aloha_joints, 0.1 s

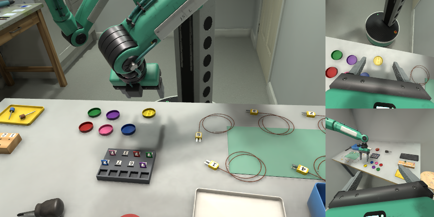R joints 41 14 -13 125 -112 89 -8, 533 -47 308, 35 86 -37, 93 -37 2, 110. L joints -58 128 31 95 140 -75 53, 501 364 85, -43 -32 -84, -61 79 1, 81. Torso joints 573. Camera 842 835 459, -52 -61 -60, -72 69 -8
[-1.008, 2.240, 0.542, 1.655, 2.437, -1.310, 0.918, 0.73, 0.721, 0.241, -0.223, 2.187, -1.950, 1.548, -0.147, 1.00, 0.573]

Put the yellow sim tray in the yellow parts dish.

[-0.958, 2.236, 0.547, 1.636, 2.454, -1.375, 0.920, 1.00, 0.721, 0.241, -0.223, 2.187, -1.951, 1.548, -0.147, 1.00, 0.573]
